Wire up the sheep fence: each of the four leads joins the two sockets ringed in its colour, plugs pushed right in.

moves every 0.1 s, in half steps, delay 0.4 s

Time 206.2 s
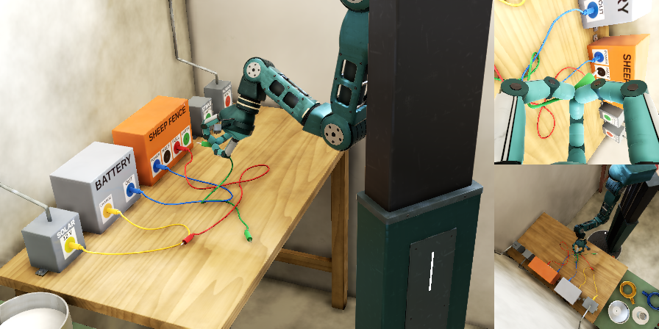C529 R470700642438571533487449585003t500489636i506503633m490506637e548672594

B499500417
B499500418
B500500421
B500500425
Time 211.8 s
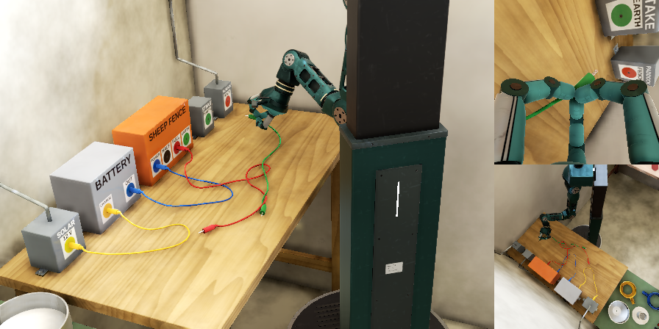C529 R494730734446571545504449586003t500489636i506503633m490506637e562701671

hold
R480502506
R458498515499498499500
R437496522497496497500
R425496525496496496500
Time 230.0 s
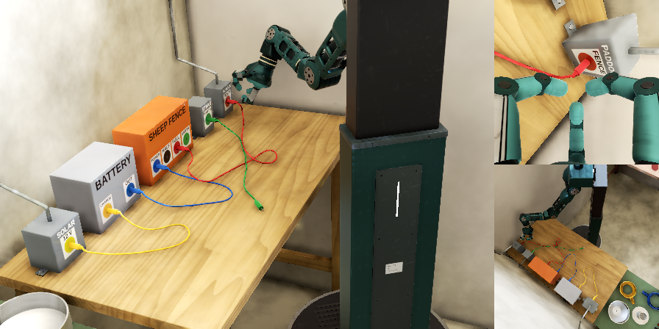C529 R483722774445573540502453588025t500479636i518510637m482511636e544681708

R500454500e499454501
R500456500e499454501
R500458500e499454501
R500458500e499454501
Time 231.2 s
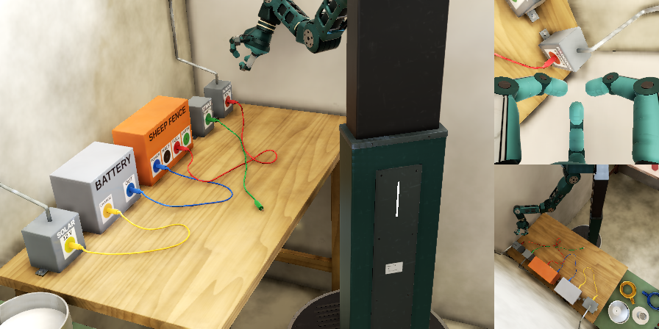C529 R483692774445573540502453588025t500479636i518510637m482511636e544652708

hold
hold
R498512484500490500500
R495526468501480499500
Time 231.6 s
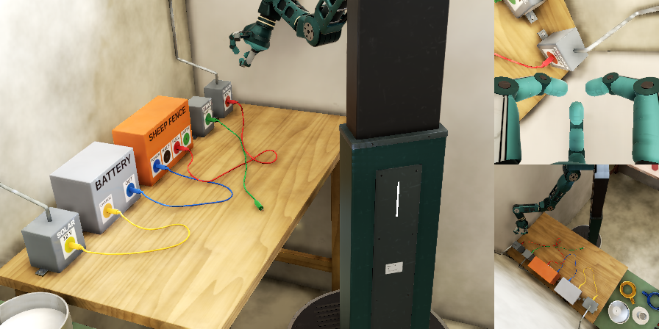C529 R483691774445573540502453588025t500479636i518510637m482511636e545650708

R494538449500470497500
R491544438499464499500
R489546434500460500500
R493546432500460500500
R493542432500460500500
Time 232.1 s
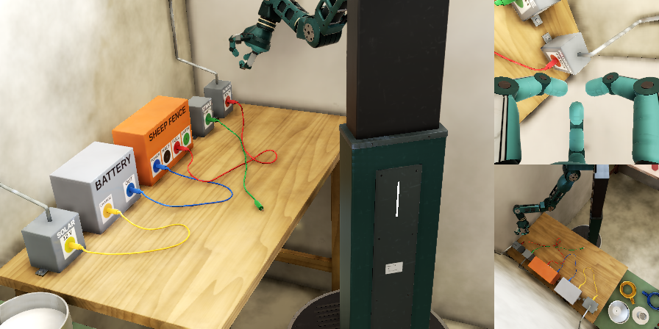C529 R482693771443573537496453588025t500479636i518510637m482511636e545651707

R493542432497460500500
R493540432497460500500
R493540432499460499500
R493538432499460499500
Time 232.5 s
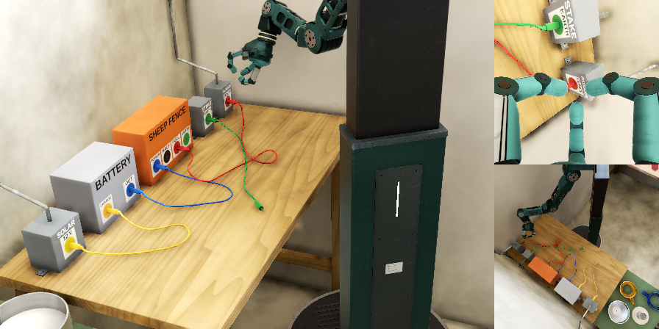C529 R480702757435574520472453583025t500479636i518510637m482511636e545654702

R495536431499460499500
R496534432499460499500
R496534432499460496500
R498532434499460496500
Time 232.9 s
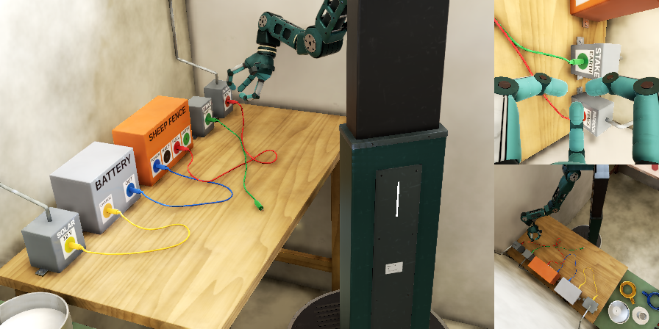C529 R479710742433574500449454572025t500479636i518510637m482511636e544655699

R498530431499460496500
R498528431499460496500
R501528431499462496500
R501526431497462494500
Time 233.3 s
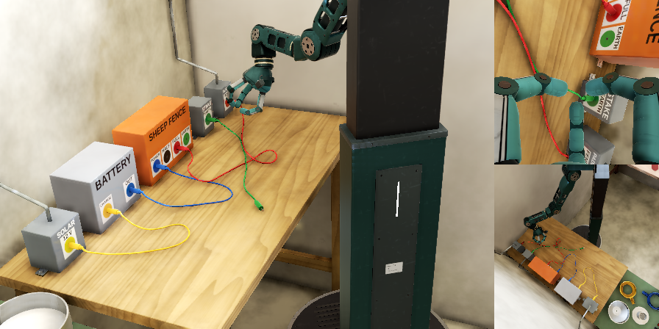C529 R478717726437575480429455554025t500479636i518510637m482511636e542656696

R503524428497460494500
R502520429499460496500
R505520426499460496500
R505518426497462494500
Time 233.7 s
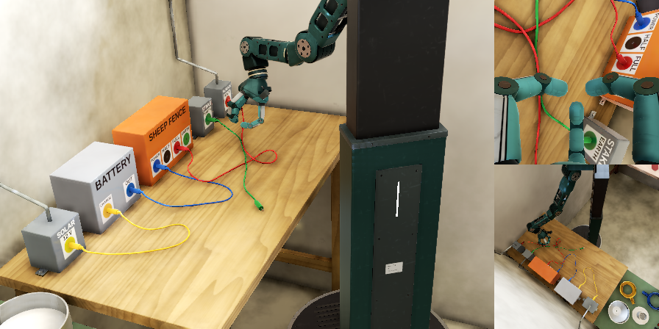C529 R478724709449576460414458529025t500479636i518510637m482511636e537656692

R506518425498462493500
R506514425500460494500
R508514424499460496500
R506512422497460494500
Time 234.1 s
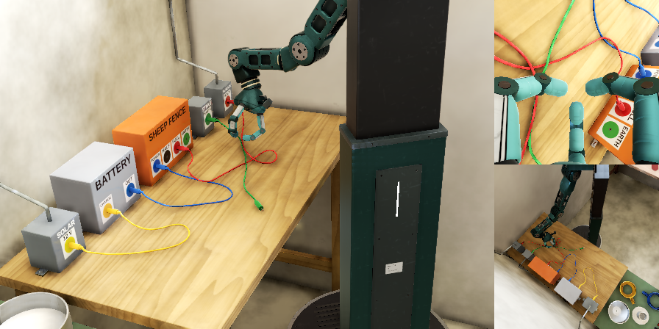C529 R480728693466577446408462504025t500479636i518510637m482511636e532656687

R506508422498462493500
R507506421500462494500
R510506418500460494500
R512506419500460494500
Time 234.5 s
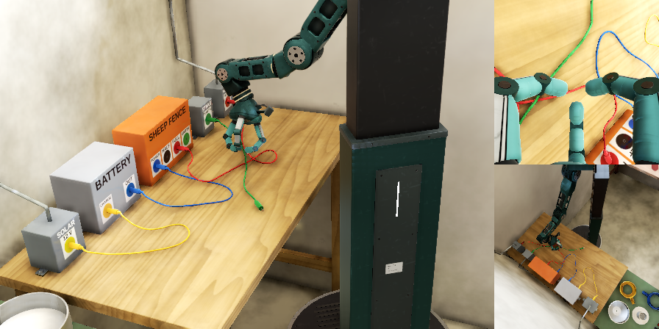C529 R481730679483578439408465480025t500479636i518510637m482511636e529656682

R512504419501462496500
R515502419501462496500
R516500421501462496500
R515500433501466496500
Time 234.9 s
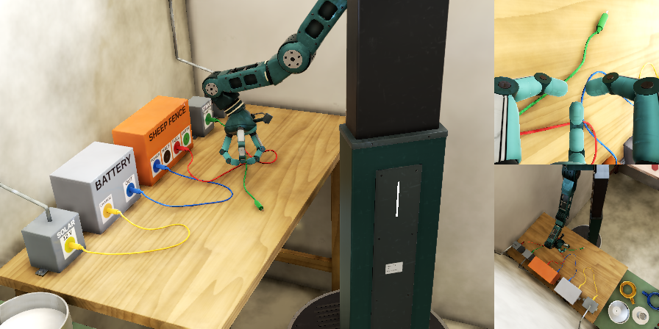C529 R484732662505578437416469455025t500479636i518510637m482511636e524655673

R512500448501474496500
R508500472500486497500
hold
hold
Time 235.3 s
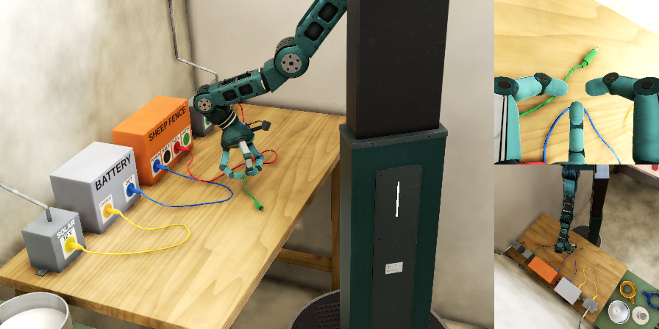C529 R488732645525578442431472433025t500479636i518510637m482511636e520654663

hold
R504526487507504513500t500502500i499499500m502499500
R510548476513508521500t500503499i497498498m503499499
R515556470510506515500t500503500i498499500m502499500
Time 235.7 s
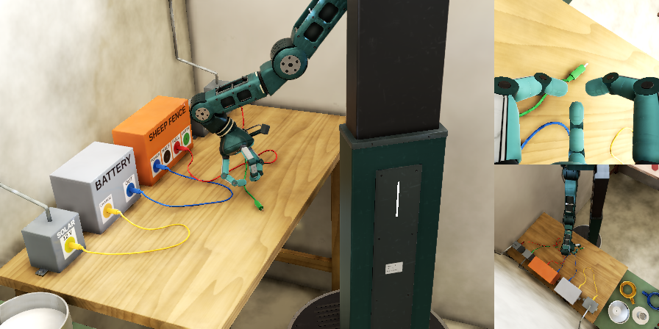C529 R490731638533578447440474425025t500479636i518510637m482511636e519652658

R514550472t500501500i499499499
R508540477501502501500t500502499i496498498m503498498
R504530487t500499500i499500500m501500500
R500516494t500502499i497498499m503498499
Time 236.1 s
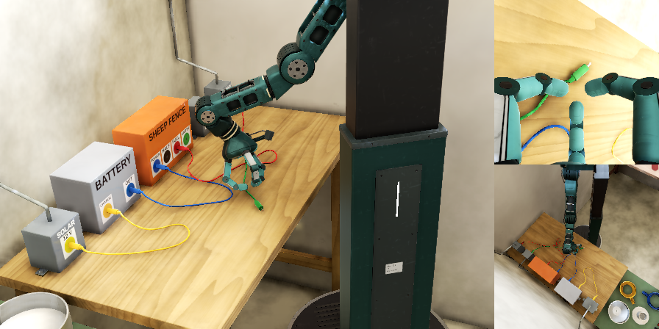C529 R490736636526582449440473425022t500481636i517510636m483510636e525656657

Rt500500501i501500501m500500501
Rt500501500i498499500m501499500
Rt500503499i496497498m504498498
Rt500506497i493496496m507496496
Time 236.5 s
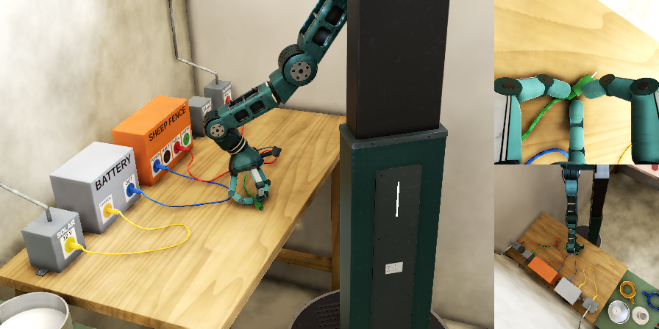C529 R493745631523584451439473426017t500482636i514508635m485508635e523655654

Rt500503499i497498498m503498498
Rt500501500i499499500m501499500
R500504500t500502499i500500501m502499499
Rt500502500i500500502m502499500
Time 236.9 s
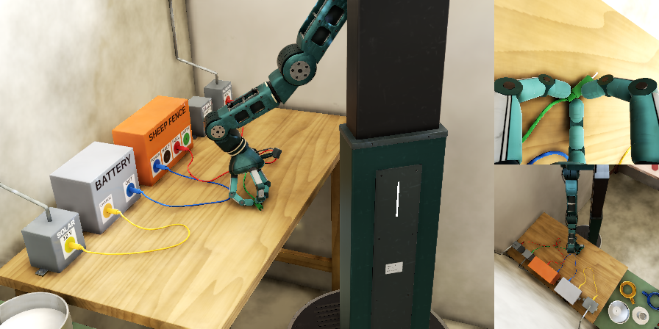C529 R493745631523584451439473426012t500485635i512507634m488507634e523655654

Rt500501500i501500502m501499500
R500502500t500502499i500500501m502499499
R497494500
R494480503500504500500t500503499i499499501m503498499
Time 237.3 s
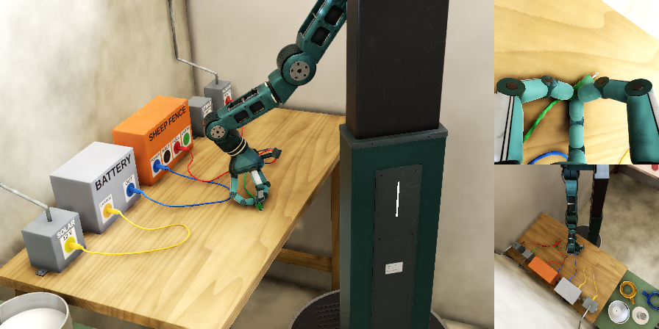C529 R493745631523584451439473426008t500486635i509505633m489506634e523655654

R482460516496514501500t500503498i498499499m504498498
R469450529492524503500t500501500i499499500m502499500
R460458542489532503500t500502499i498499499m503498498
R457474547489534503500t500503499i498499499m504498498
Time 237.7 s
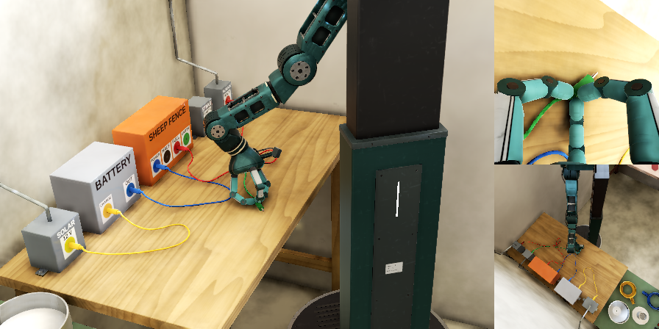C529 R493744631523584451439473426008t500487635i509505634m489506634e524656654

R457482550489536503500i497498499
R460486550490538504500
R465488550490538504500t500503498m505497497
R471490550492538503500t500503499m504498498
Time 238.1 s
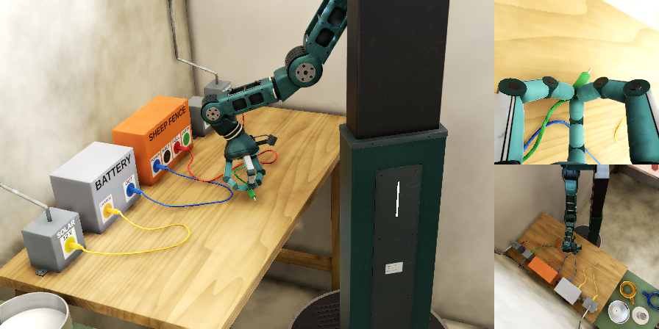C529 R487735636513582444429469437006t500487635i508505634m490506635e528658659

R475492548494538503500t500504498i499499500m505497497
R478494548496538501500
R484498548497538500500t500502499i500500501m503498498
R488500547499538499500t500503498m504497497
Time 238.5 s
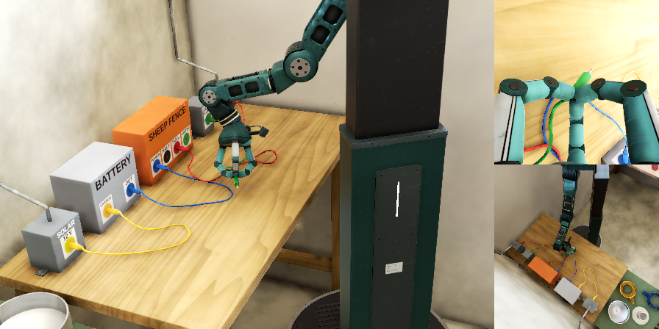C529 R478731647495577437416463461003t500488635i506503633m490506636e527658667

R491502544499538499500t500504498i499499500m505497497
R495502542499538499500
R498504542499538499500i498499499m506497496
R499502544499538499500
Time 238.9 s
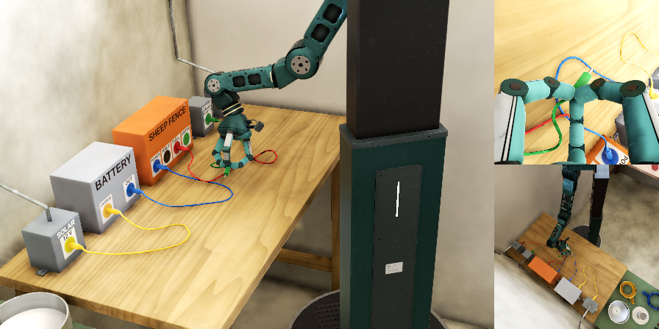C529 R472729658475575439408461490003t500489636i506503633m490506636e531659673

R499502544499538499500t500505497
R501502542499538496500
R501500542499540496500
R501498545499540499500
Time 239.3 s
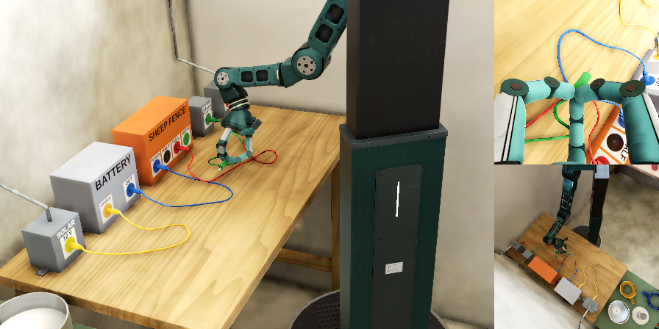C529 R471729666461575446409462513003t500489636i505503634m490506636e535660675

R499498547500538500500
R499498547499538499500
R496496547499538499500
R494498547500538500500
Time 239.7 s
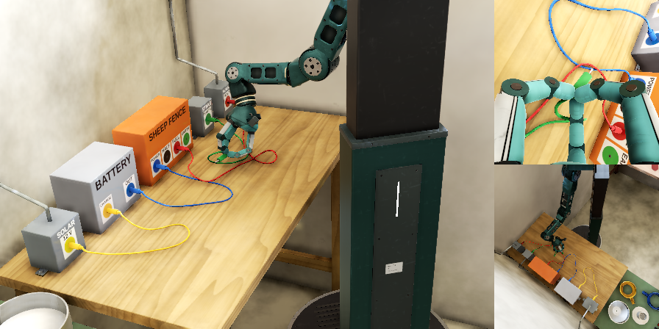C529 R470729677448575460417464542002t500489636i505503634m490506636e542663676

R489498545499538501500
R486500545499538501500
R482502544500538500500
R478504543500538500500
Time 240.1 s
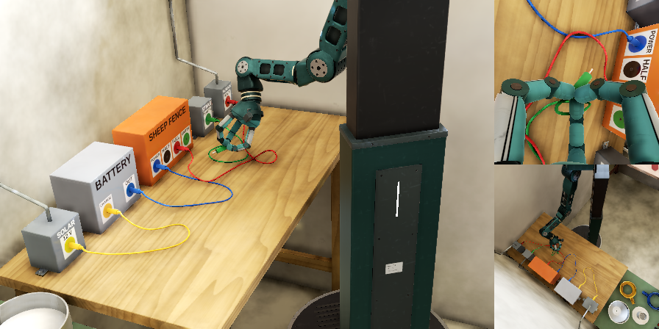C529 R470727688439575475431466564002t500489636i505503634m490506636e546664676

R474506539499538501500
R469510534497540500500
R466514529499540499500
R462518525499538499500
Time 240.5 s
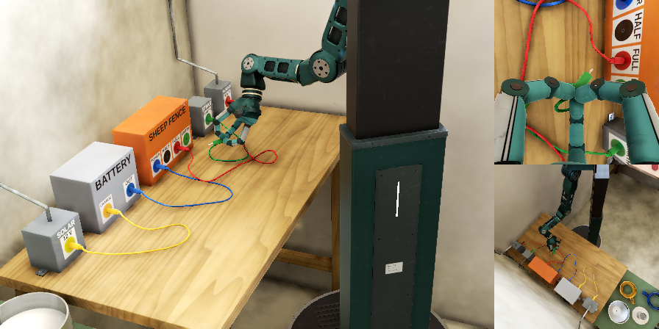C529 R467727696435575490449466579002t500489636i505503634m490506636e547664677

R462520519497538500500
R462520513497536500500i497498498m507496495
R469518509496532499500t500506496m508495494
R475514506497524500500i496498497
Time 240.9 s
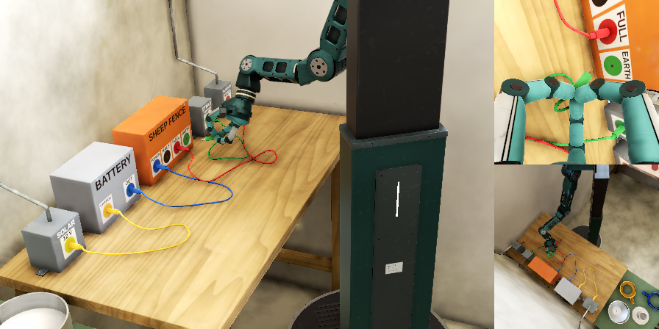C529 R460729705435576510476467591002t500489636i505503634m490506636e544663678

R486510503499514499500i497498498m508496495
R496506499500504500500t500505497i498499499m506496496
R500502500
hold
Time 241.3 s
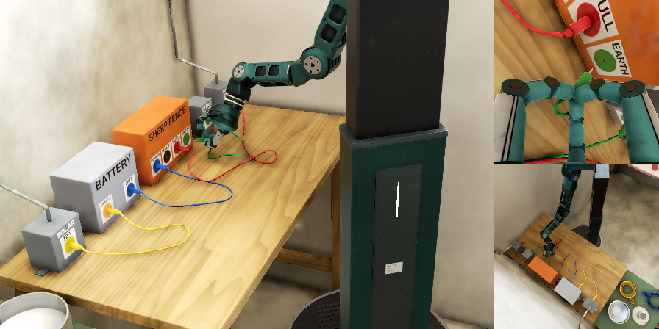C529 R452733708440577524500470595002t500489636i505503633m490506636e539661678

hold
R499502501500502508500
R496502501502504516500
R496502501503506520500
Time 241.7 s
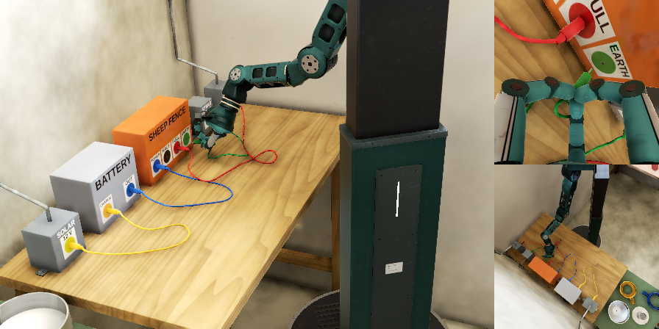C529 R451734708441577526503470595002t500489637i505503634m490506637e539661678

R496500501503506520500
hold
hold
hold
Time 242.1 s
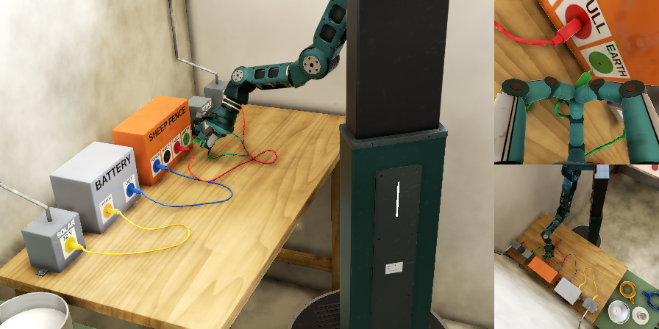C529 R451733709438573527506470595002t500489637i505503634m490506637e540662678

hold
hold
hold
hold
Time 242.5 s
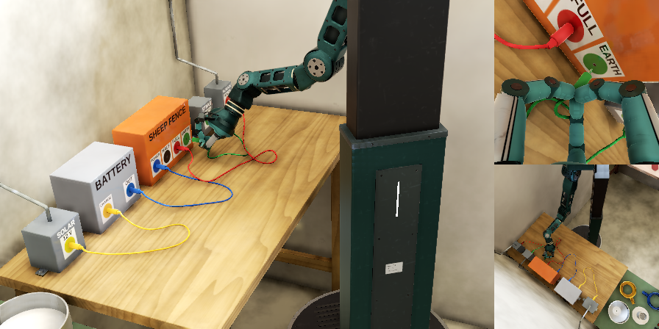C529 R450733709432567530511469594002t500489637i505503634m490506637e543663676

R499502499
hold
hold
hold
Rt500506496i497498498m508495494
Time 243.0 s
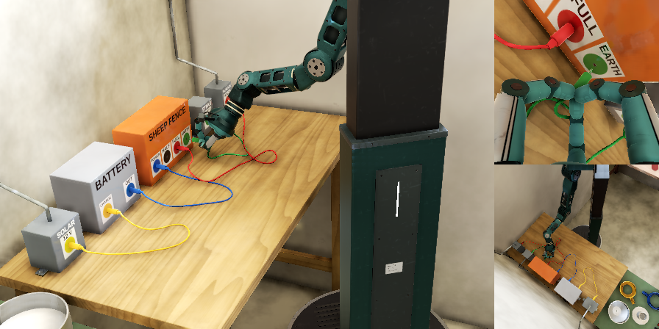C529 R450733709432567530511469595002t500489637i505503634m490506637e543663676

R501504501501500501500
R497506503i496498498
R493504504
R489502506
R490502504
R492502503
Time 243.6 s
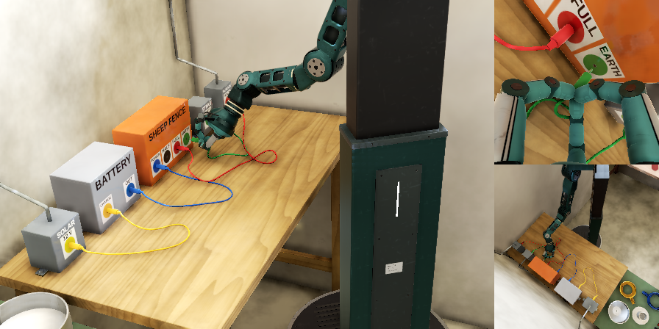C529 R450733709432567530511469594002t500489637i505503634m490506637e542663677

R490500504
R490502504
R489500506
R486498506t500507495i495497497m510494493
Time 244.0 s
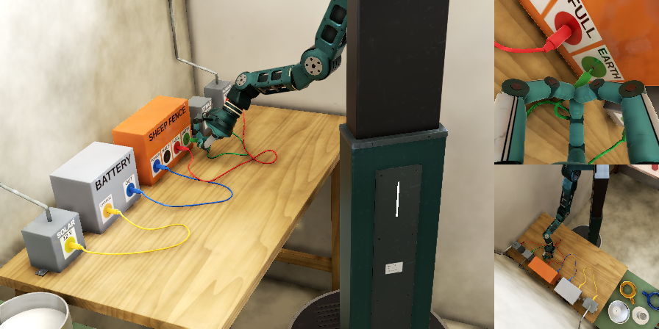C529 R448733710432567530511469594002t500489637i505503634m490506637e541662678

R485498507t500508495i494497496m511494492
R482498510t500509494i494496495m512493491
R480498512
R480498512
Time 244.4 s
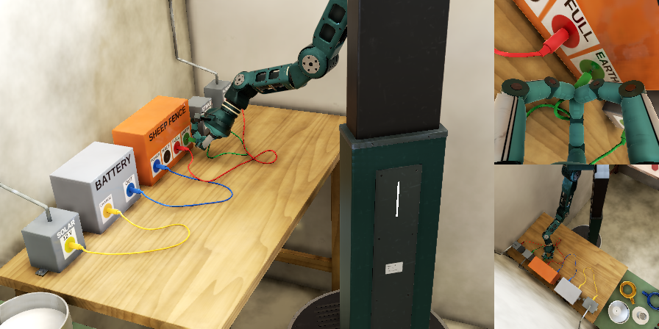C529 R447733710432567530511469594002t500489637i505503634m490506637e538661679

R478496512
R475494514
R472494517
R469494517
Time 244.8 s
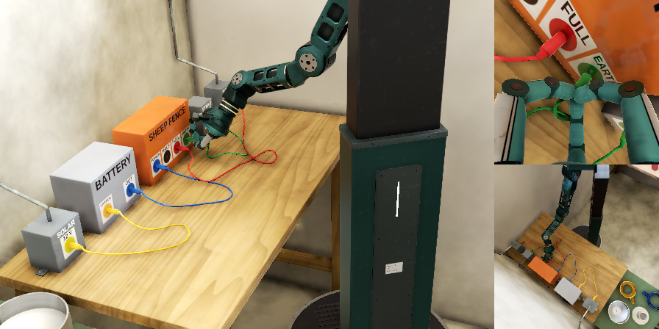C529 R446733710432567530511469595002t500489637i504503633m490506637e537660679

R466492520
R462492522
hold
hold
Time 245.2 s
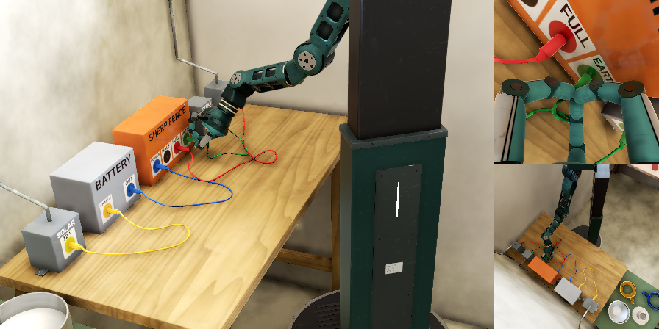C529 R445733710433568529511470595002t500489636i504502633m490506636e535659680

hold
R462490522t500510494i493496496m513492491
R459488525
R457488527
